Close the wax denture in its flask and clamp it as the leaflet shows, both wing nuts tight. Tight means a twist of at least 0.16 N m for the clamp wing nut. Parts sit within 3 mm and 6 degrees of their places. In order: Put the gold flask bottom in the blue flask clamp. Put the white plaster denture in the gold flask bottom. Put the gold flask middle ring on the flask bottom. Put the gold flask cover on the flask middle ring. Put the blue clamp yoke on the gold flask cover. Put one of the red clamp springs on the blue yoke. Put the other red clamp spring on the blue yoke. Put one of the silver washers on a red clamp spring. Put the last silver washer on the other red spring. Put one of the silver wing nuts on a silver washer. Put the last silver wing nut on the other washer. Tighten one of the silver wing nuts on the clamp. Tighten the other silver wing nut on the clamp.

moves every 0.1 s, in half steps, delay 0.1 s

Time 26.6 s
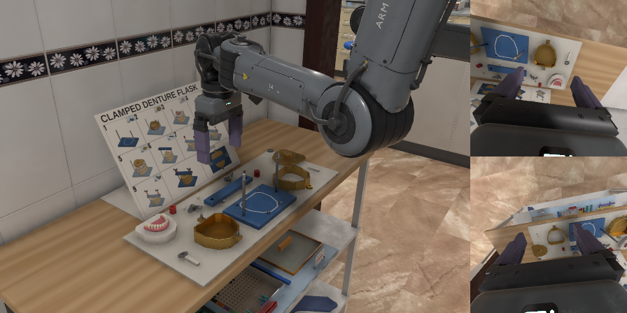C526 R580588498500600500437500422094e650543441 L493595451500600500437500422094e543545375

hold
B504497500
B514490500
B527481500
B537474500
B541471500
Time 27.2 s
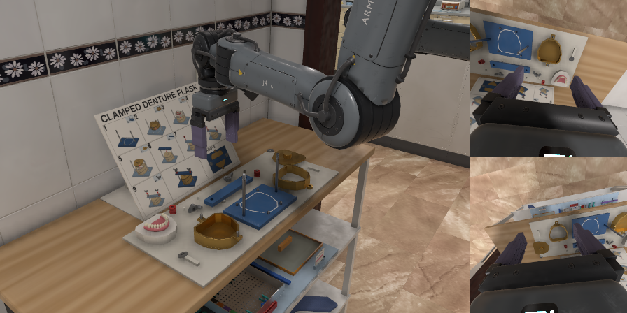C526 R577588507500600500437500422094e648543448 L491596460500600500437500422094e541545382

B538472500
B528478500
B512487500
hold
hold
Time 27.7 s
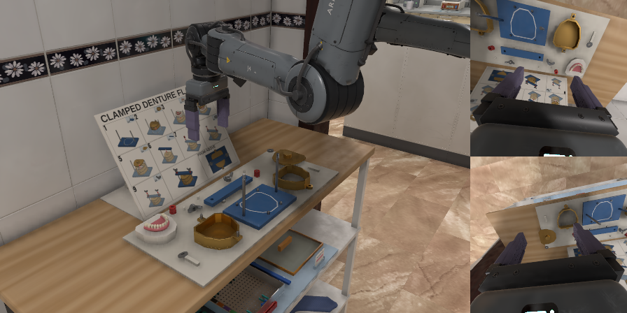C526 R573588526500600500437500422094e643543469 L487595479500600500437500422094e536545403

hold
hold
hold
hold
L507524469500480500460
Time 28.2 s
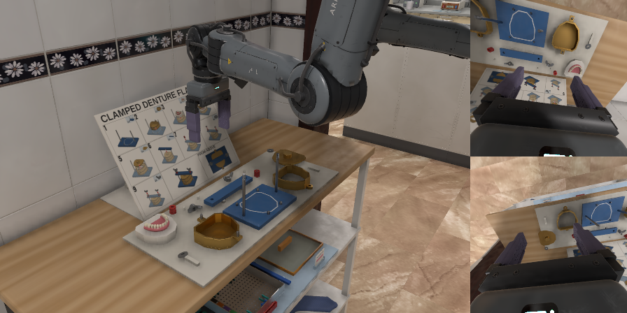C526 R573588525500600500437500422094e643543468 L487595478500600500437500422094e536545402

L516550436500456500460
L522564415500436500460
L520568412500420500500
L521570410500416500460
L520566414500422500460
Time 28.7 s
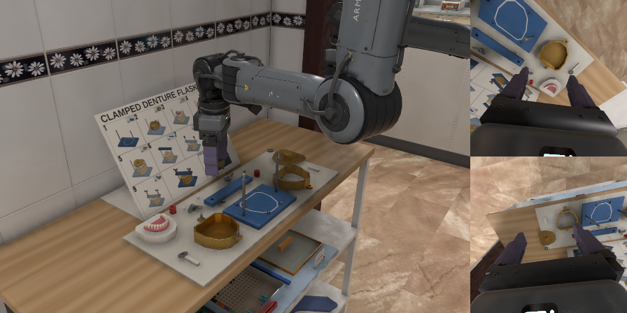C526 R573588525500600500437500422094e643543468 L491610459500600500487500401070e544547389

L517554430499442502463
L513540447499466502500
L506520472500484500500
L502506492
hold
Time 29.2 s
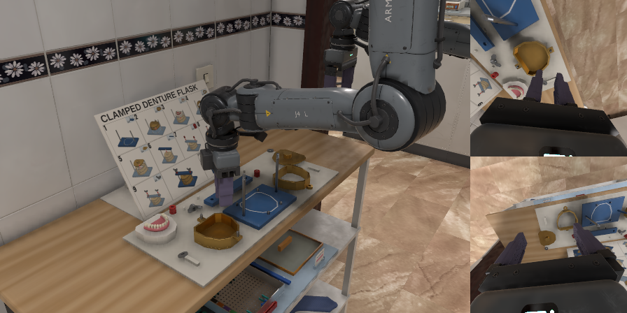C526 R573588525500600500437500422094e643543468 L495621444500600500526500403025e556546382

hold
hold
hold
R500504500 L500504500
R500516500e500516500 L500516500e496516499
R500532500e500534500 L500532500e497534497
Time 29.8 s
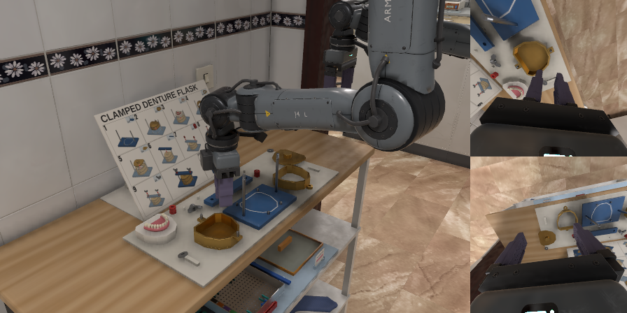C526 R573589525500600500437500422094e643543468 L495622444500600500526500403025e556546382

R500544500e500542500 L500544500e498542499
R500550500e501540498 L500550500e500540506
R500546500e501540498 L500546500e501540504
R500540500e500540500 L500540500e500540500
R500538500e500540500 L500538500e498540499
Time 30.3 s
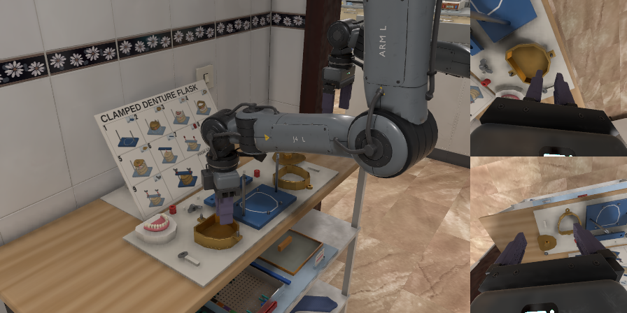C526 R573602525500600500437500422094e643554468 L495635444500600500526500403025e556557382

R500538500e500540500 L500538500e500540500
R500538500e500540500 L500538500e498540499
R500528500e499540502 L500528500e497540495
R500512500e499526502 L500512500e497526495
Le498508499
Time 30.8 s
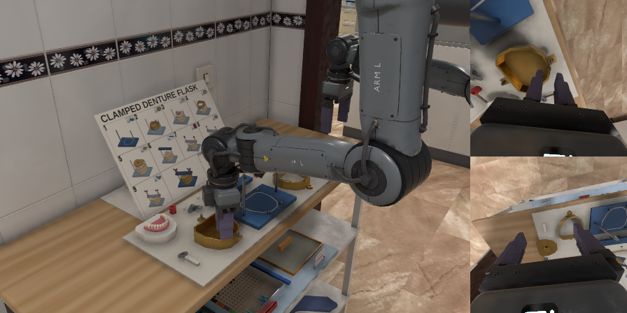C526 R573611525500600500437500422094e643565468 L495644444500600500526500403025e556568382

hold
L500502500
hold
L500502500
L500510500
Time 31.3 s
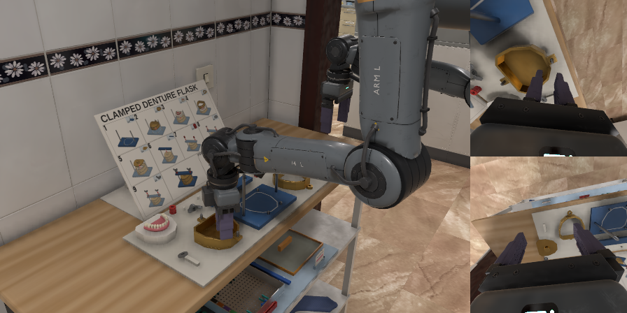C526 R573611525500600500437500422094e643566468 L495644444500600500526500403025e556569382

L500520500
L500528500
L500532500
L500530500
L502522501
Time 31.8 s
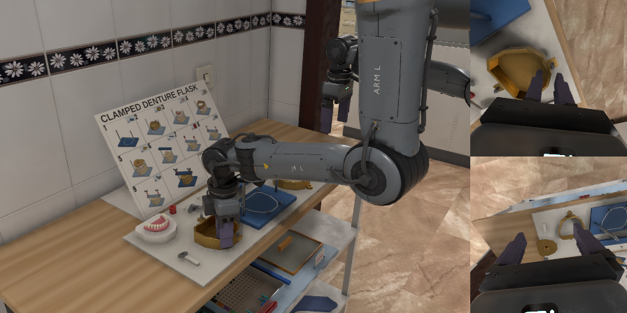C526 R573611525500600500437500422094e643566468 L495650444500600500526500403025e556569384

hold
L500502500
hold
hold
L500500500500500500474
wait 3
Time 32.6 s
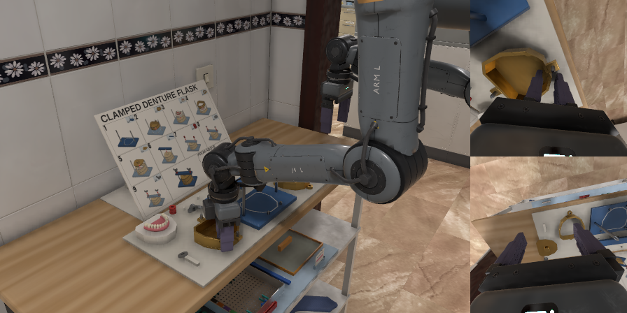C526 R573611525500600500437500422094e643566468 L495652445500600500526500403025e556569385

hold
hold
hold
hold
L500466500
L500428500
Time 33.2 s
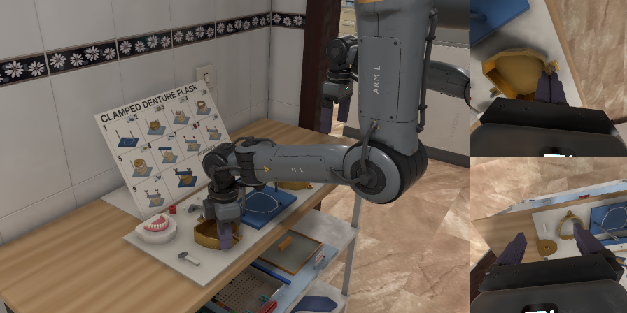C526 R573611525500600500437500422094e643566468 L495652445500600500526500403006e556569385

L498398506501500502500
L503380513
L514378525
L525386536
L543402554
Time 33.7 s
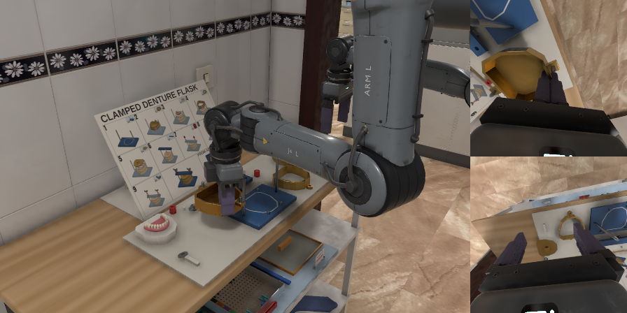C526 R573611525500600500437500422094e643566468 L497627446500600499526499403006e549569375

L557422570
L568448583
L571474588
L567506581
L557536570
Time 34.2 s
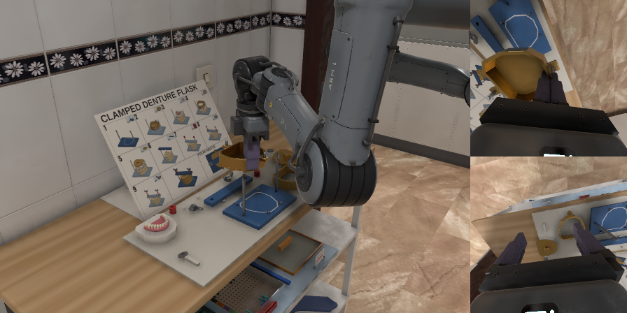C526 R573611525500600500437500422094e643566468 L513610465500600498526498403006e536569381

L540570549
L524594532
L512604516
L506600510
L503580505
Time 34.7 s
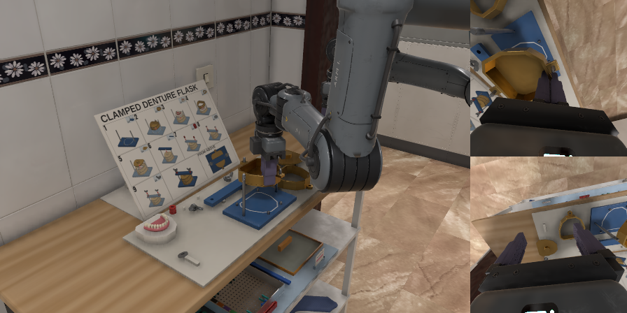C526 R573611525500600500437500422094e643566468 L522629476500600498526498403006e544570391

L501554502
L499524504504500501500
hold
hold
L499496502
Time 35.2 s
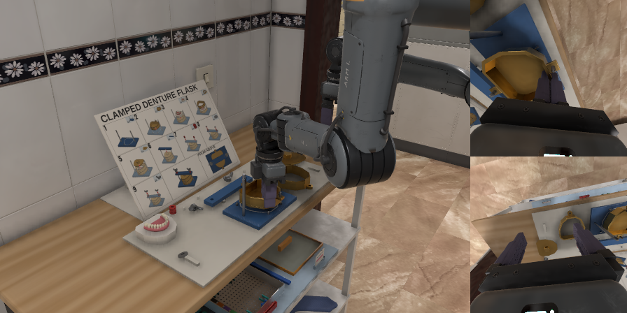C526 R573611525500600500437500422094e643566468 L523645477500600499526499403006e549569394

hold
L499496502504500501500
hold
hold
L496498507502498501500
L495500511502496501500
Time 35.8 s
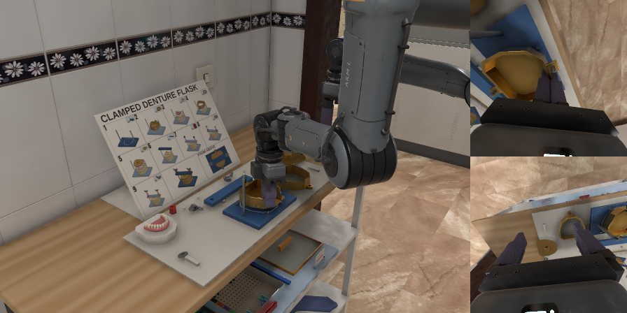C526 R573611525500600500437500422094e643566468 L523645477500600499526499403006e549569394

hold
hold
hold
hold
hold
